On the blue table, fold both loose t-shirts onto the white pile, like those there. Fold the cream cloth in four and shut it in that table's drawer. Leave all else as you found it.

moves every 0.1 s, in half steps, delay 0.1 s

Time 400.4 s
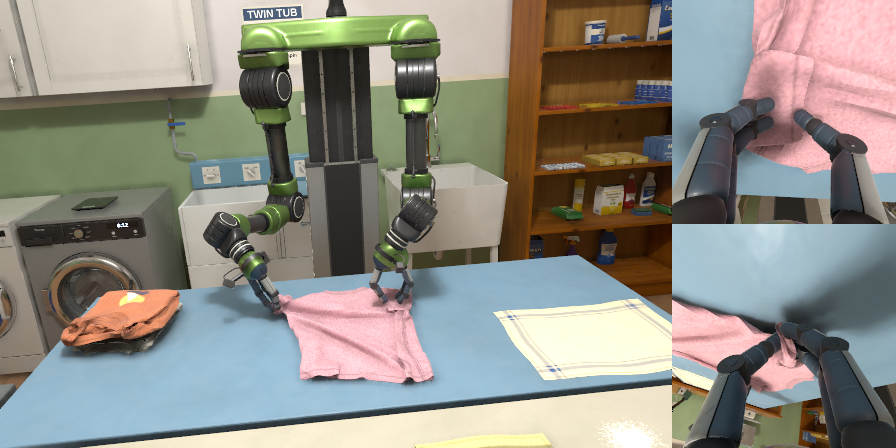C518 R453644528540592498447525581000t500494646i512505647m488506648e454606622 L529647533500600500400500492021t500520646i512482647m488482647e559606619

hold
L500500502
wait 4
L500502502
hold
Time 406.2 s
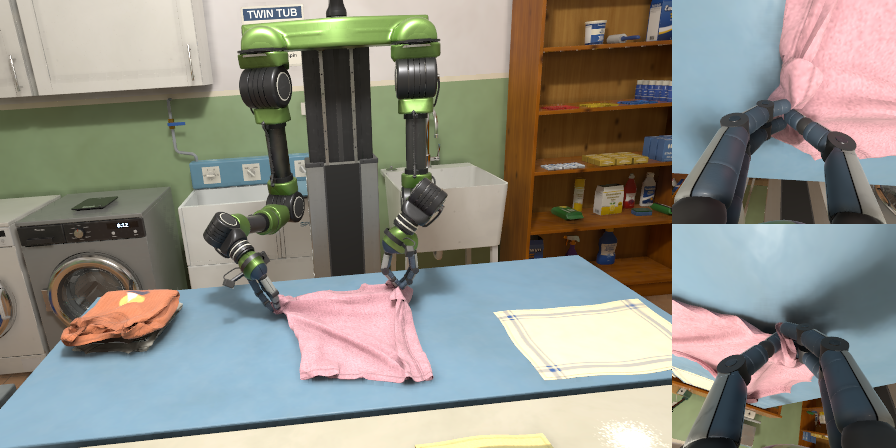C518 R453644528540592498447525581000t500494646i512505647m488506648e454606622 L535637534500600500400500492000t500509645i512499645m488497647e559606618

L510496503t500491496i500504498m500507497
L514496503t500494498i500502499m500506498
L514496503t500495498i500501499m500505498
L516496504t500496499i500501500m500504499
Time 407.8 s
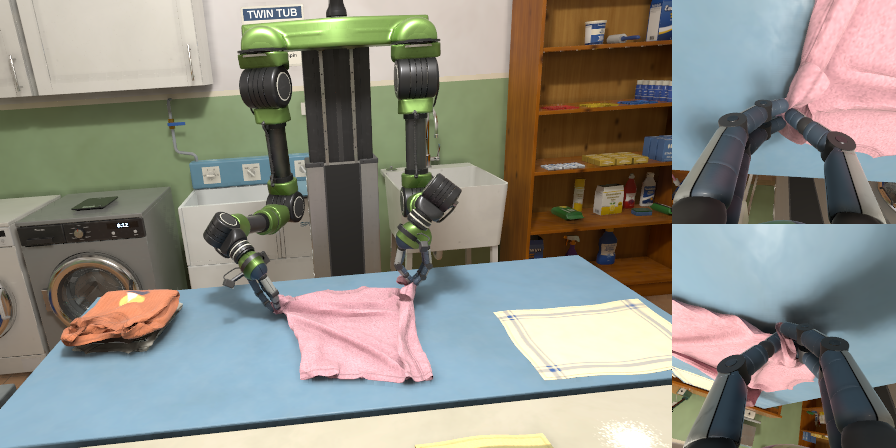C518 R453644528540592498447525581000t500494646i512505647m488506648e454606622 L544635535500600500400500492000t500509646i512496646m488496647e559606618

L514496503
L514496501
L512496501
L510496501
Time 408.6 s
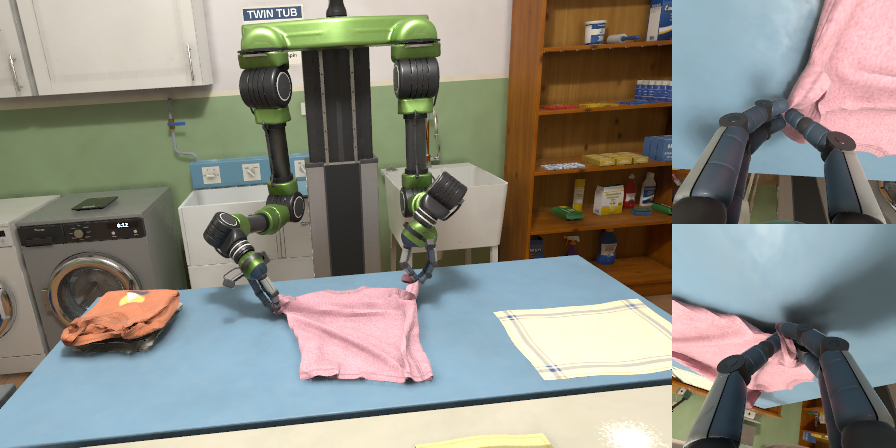C518 R453644528540592498447525581000t500494646i512505647m488506648e454606622 L547634535500600500400500492000t500509646i512496647m488496647e559606618

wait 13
L504500502t500491496i500506497m500508496
R500498500498498502500 L508500501t500482491i500513494m500515493
R502498498 L512502501t500474484i500519489m500522488
R502498496498496504500 L514502501t500473484i500519489
R504500496 L514502501t500474484
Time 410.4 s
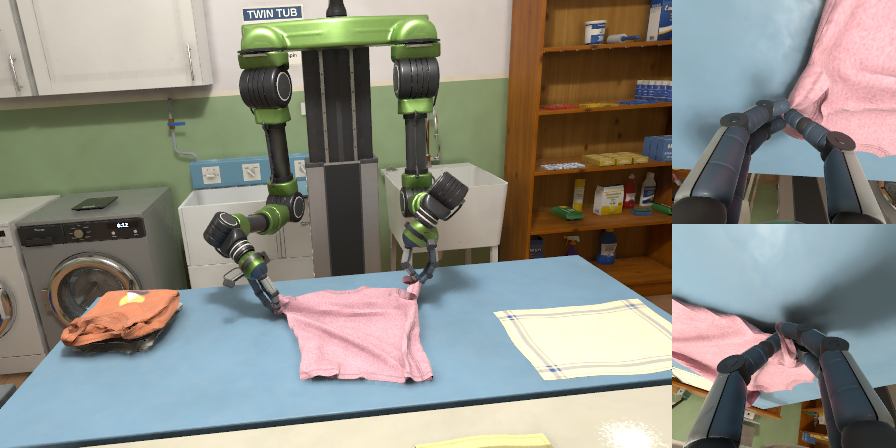C518 R453644528540592498446525580000t500494646i512505647m488506648e454606622 L548634535500600500400500492000t500508645i512498646m488497647e559606618

R504500496498496502500 L514502501m500521488
R502500498498496502500 L514502499
R502500498498496502500 L516504500
R502500498 L516504500
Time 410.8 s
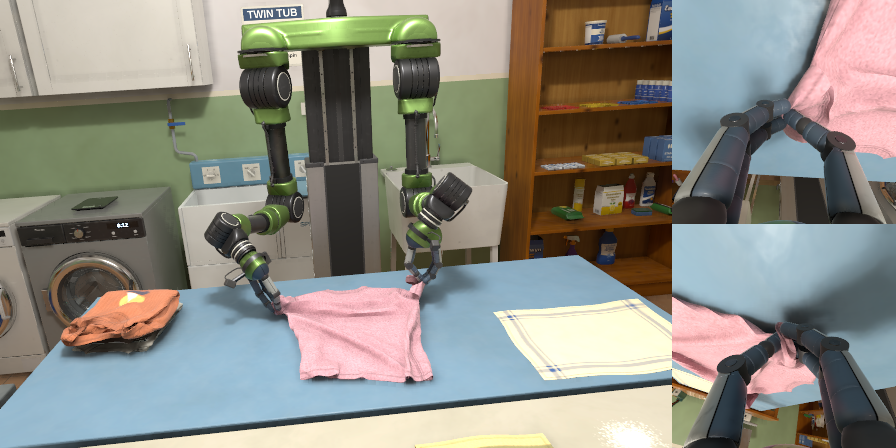C518 R453644527538592498444525579000t500494646i512505647m488506648e453606622 L551635535500600500400500492000t500508645i512498646m488497647e560606618

R504498496498496504500 L516504500
R504498496 L514504499
R504498496498496504500 L514504501
R502500496 L514506501
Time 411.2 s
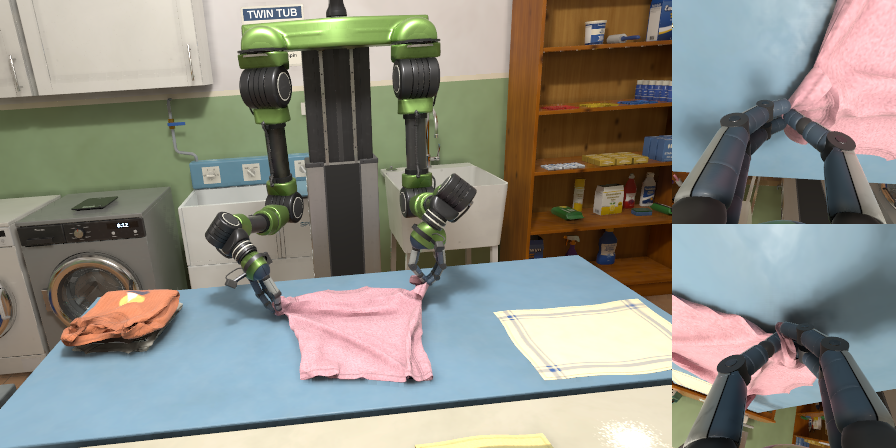C518 R454645526537593498442525577000t500494646i512505647m488506648e453606621 L553636535500600500400500492000t500508645i512498646m488497647e560606618

R502500496498496502500 L514506501
R502500496498496502500 L514506501
R502500496498496502500 L514506499
R502500496498496504500 L514506499
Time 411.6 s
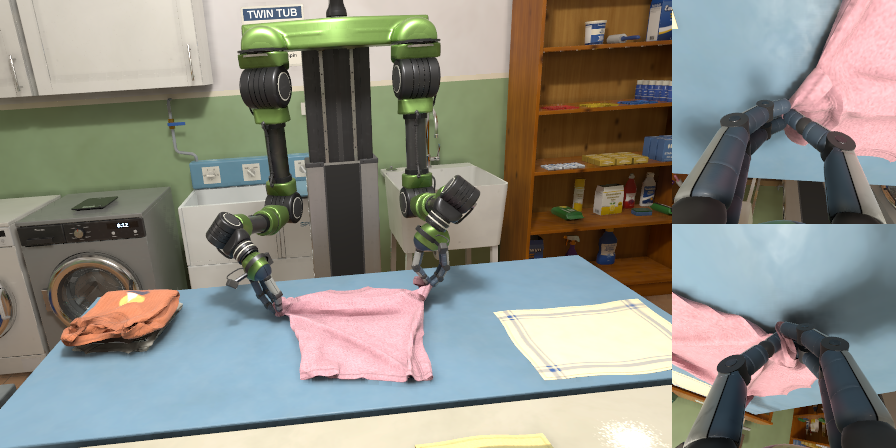C518 R454645525536593498440525576000t500494646i512505647m488506648e452606621 L555637535500600500400500492000t500508645i512498646m488497647e560606617

R502500496498494504500 L514506499
R504498496 L514508499
R504498496498494502500 L512508501
R504500496498494502500 L512508501
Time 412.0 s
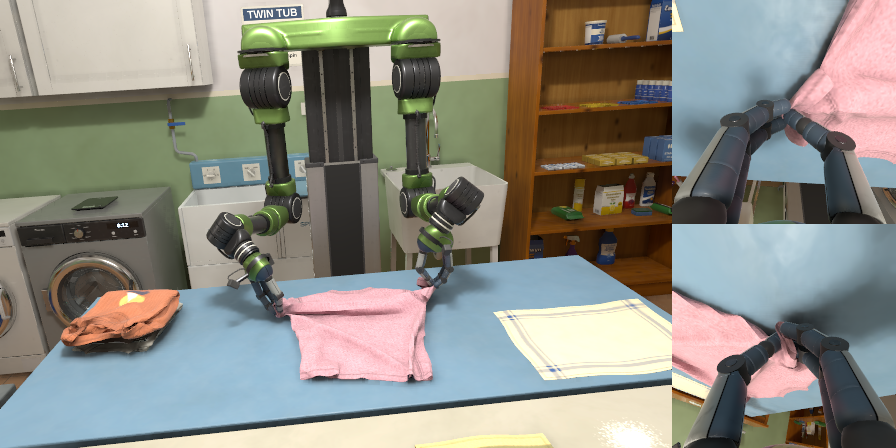C518 R455645524534594498437525574000t500494646i512505647m488506648e452606620 L558638534500600500400500492000t500508645i512498646m488497647e560606617

R504500496498492502500 L512508501
R502500496498492502500 L512508499
R502500496496492502500 L512510499
R502500496496492504500 L510510499
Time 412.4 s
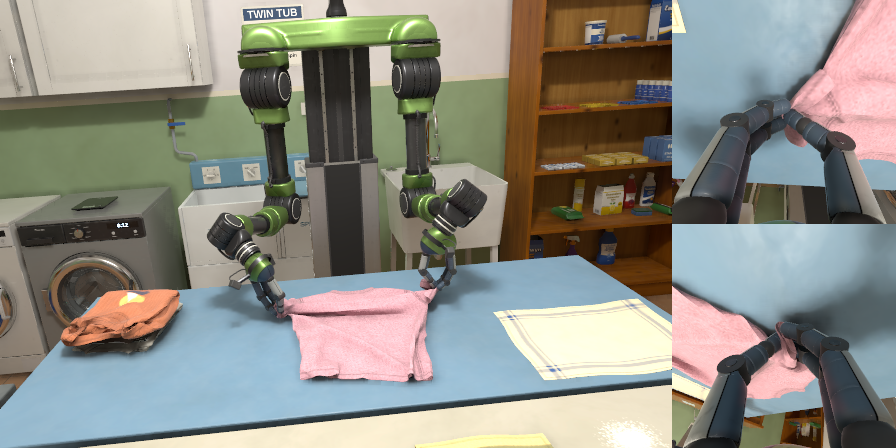C518 R455645523533594498434525571000t500494646i512505647m488506648e452606619 L559640534500600500400500492000t500508645i512498646m488497647e560606617

R504500496 L510510499
R502500496498492504500 L510510499
R503502494498492502500 L510510499
R503502494498492502500 L510510499
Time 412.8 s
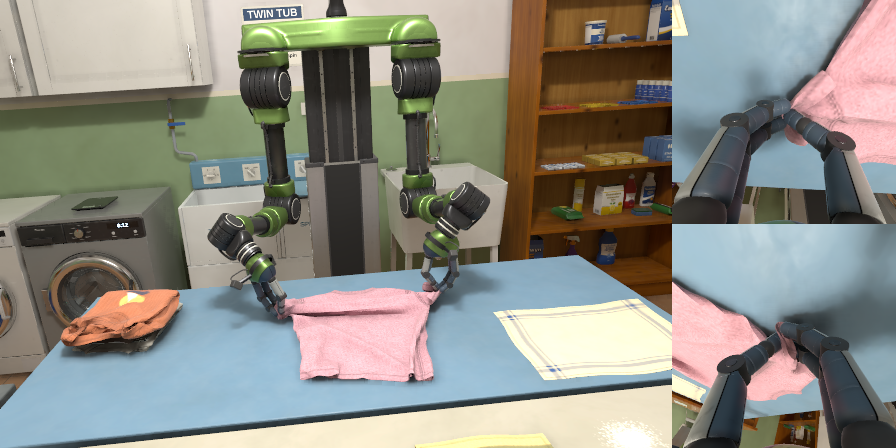C518 R456645522532595498431525568000t500494646i512505647m488506648e451606617 L561641534500600500400500492000t500508645i512498646m488497647e560606617

R503502494498494502500 L510512499
R502500496498494502500 L510512499
R502500496496494502500 L510512499
R504500496496492502500 L508512499
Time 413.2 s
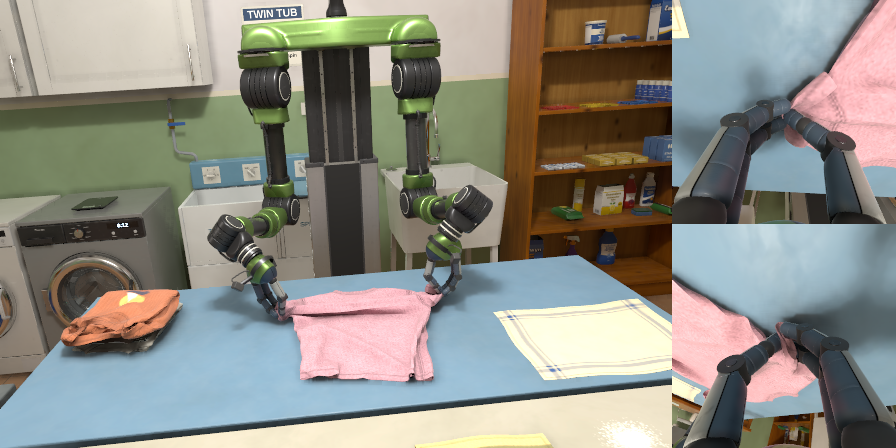C518 R456646521531595498428525565000t500494646i512504647m488506648e451606616 L563643533500600500400500492000t500508645i512498646m488497647e560606616

R504500496498492502500 L508512499
R502502496498492502500 L508512499
R502502496498494502500 L508510499
R502502498498494502500 L506510499
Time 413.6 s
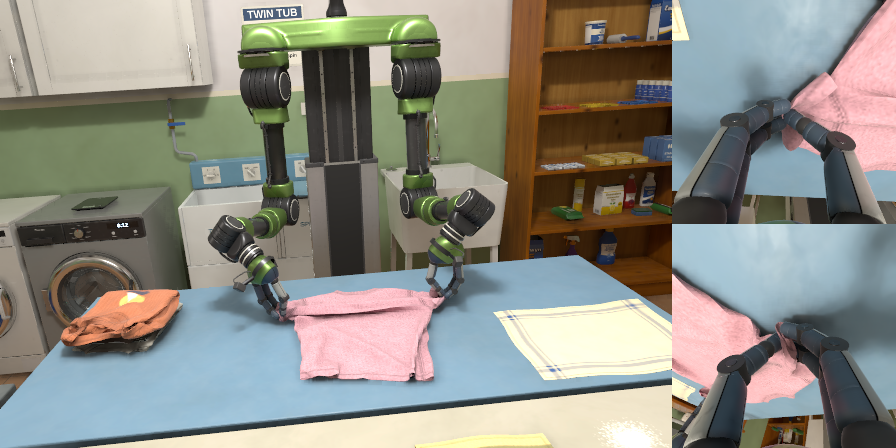C518 R457646520530595498425525561000t500494646i512504647m488506648e450606615 L564646533500600500400500492000t500508645i512498646m488497647e560606616

hold
R500498500
L502500502
hold
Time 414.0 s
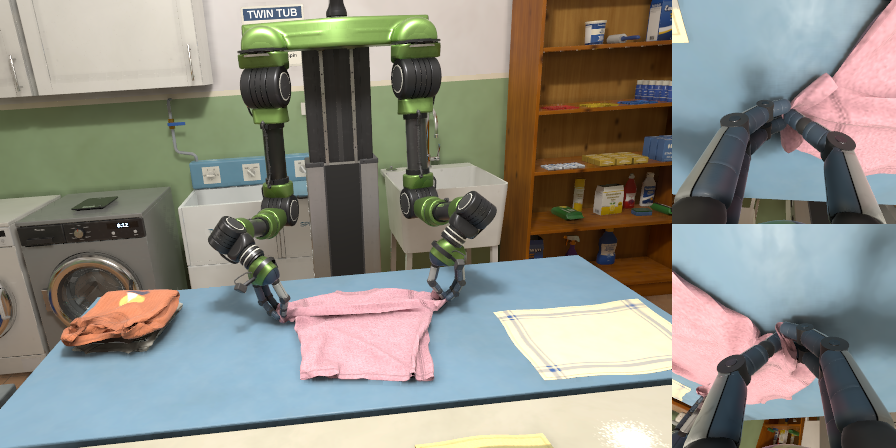C518 R457646520530595498424525560000t500494646i512504647m488506648e450606615 L565647532500600500400500492000t500508645i512498646m488497647e560606616

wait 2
Rt500523485i500483490m500481489
Rt500503495i500501497m500499496
Rt500481499i500517499m500518499
Rt500475500i500524500m500520499
Rt500472501i500527501m500526500
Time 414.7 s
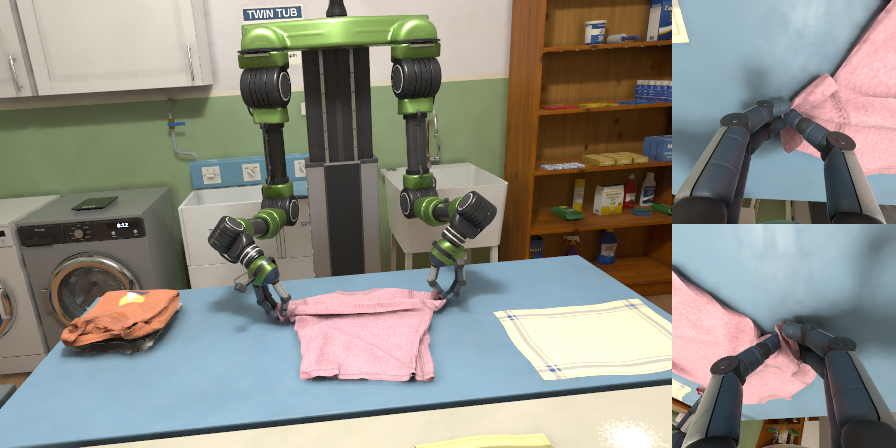C518 R457646520530595498424525560018t500481645i512516646m488517646e450606615 L565647532500600500400500492000t500508645i512498645m488497647e560606616

Rt500485501i500516501m500515501
Rt500495500i500506500m500507500
Rt500501500
Rm500499500
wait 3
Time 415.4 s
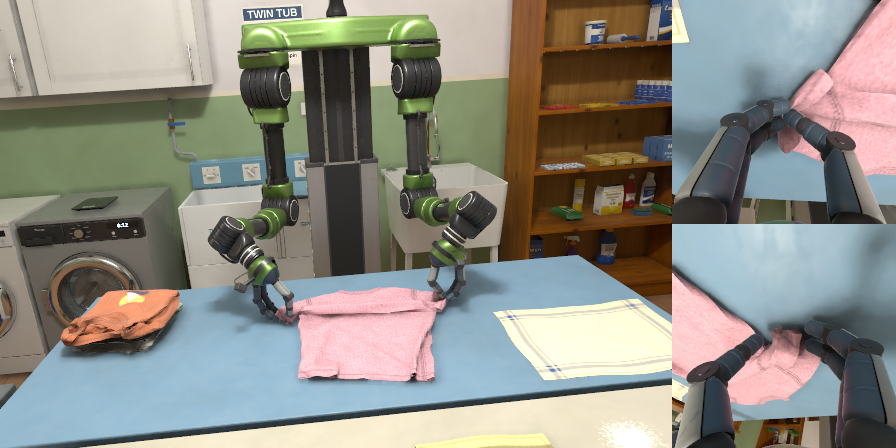C518 R457646520530595498424525560045t500468645i512531646m488530647e450606615 L565647532500600500400500492000t500508645i512498645m488497647e560606616

R496488502498498502500 L498490502
R492476503498496504500 L494478501
R484458502497490506500 L488460501
R480444500497486508500 L482448500
R482440496495482510500 L472442499
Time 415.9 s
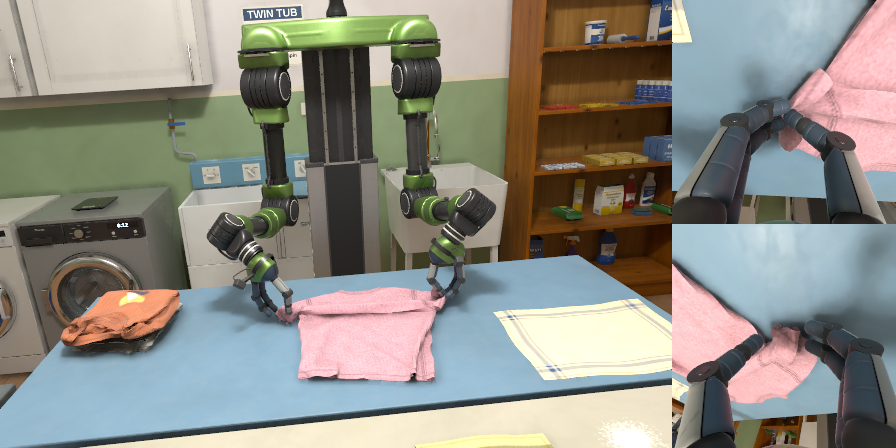C518 R455642520528596497422524557045t500468645i512531646m488530647e450606613 L564643532500600500400500491000t500508645i512498645m488497647e561606615

R489442491495478512500 L462442498
R496448479495478512500 L450446497
R501456470495476512500 L442452496
R502464458495478512500 L438458496
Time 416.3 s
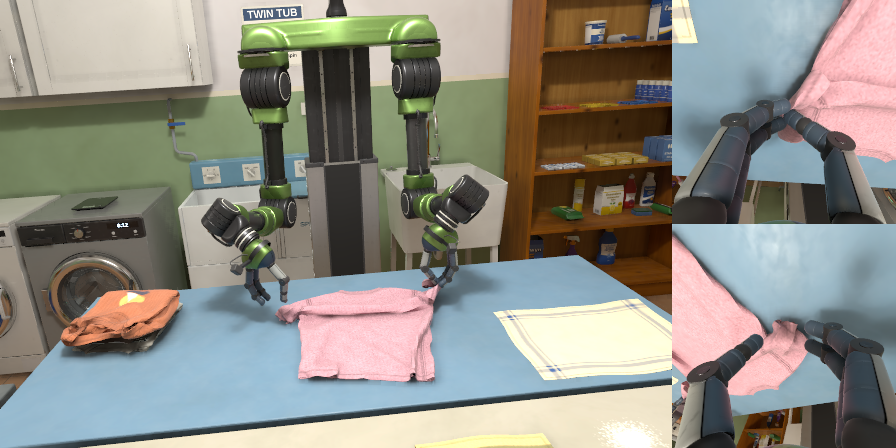C518 R453633518522597497414521547045t500468645i512531646m488530647e448606607 L557634532500600500400500491000t500508645i512498645m488497647e560606613

R505470452495478512500 L434464493
R505474446495478512500 L432468493
R506478442495478512500 L430474493
R508482439495478512500 L428478495
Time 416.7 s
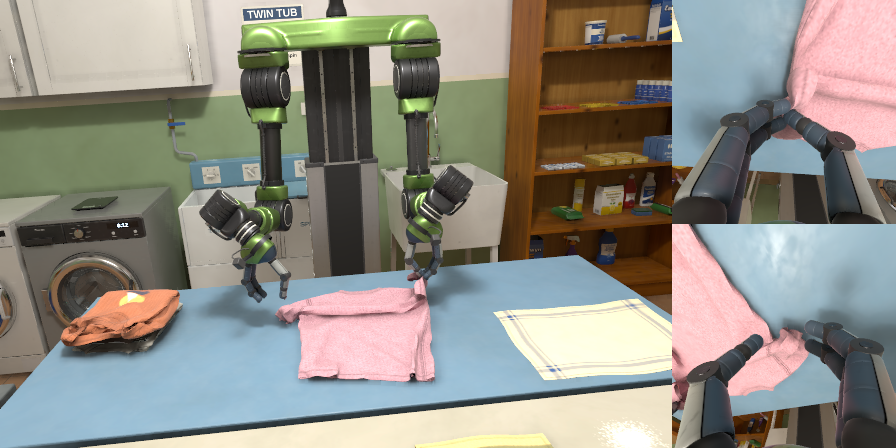C518 R454629510516599497408516535045t500468645i512531646m488530647e446605596 L547628530500600500400501492000t500508645i512498645m488497647e560606611

R510486437495476514500 L426486494
R515492435497476512500 L426494494
R521496434499476512500 L428504495
R527500432501478510500 L432512495
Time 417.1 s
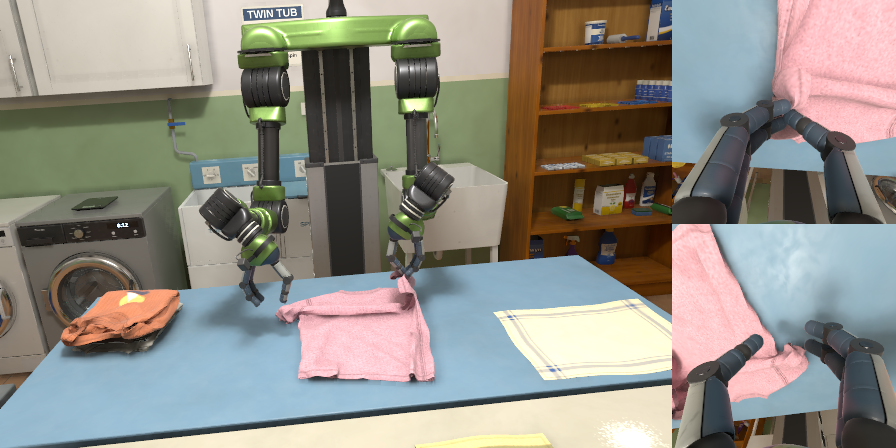C518 R455627499510599497403510523045t500468645i512531646m488530647e445602584 L535627529501600500400501492000t500508645i512498645m488497647e558606609

R533502433501478510500 L434518495
R539504436501478510500 L438522494
R540506440501480508500 L442526496
R542508440501480508500 L446528497
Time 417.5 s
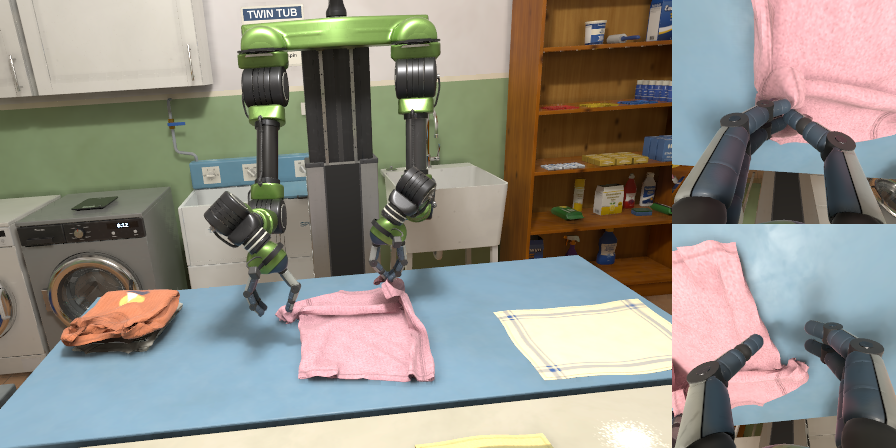C518 R460628488504600499401504510045t500468645i512531646m488530647e447598572 L525629528500600500400500492000t500508645i512498645m488497647e557606608

R542508440501480508500 L450532497
R544510440501482506500 L452534497498500504500
R544512442500484504500 L454536497497500508500
R544514444500488502500 L458540500497500512500
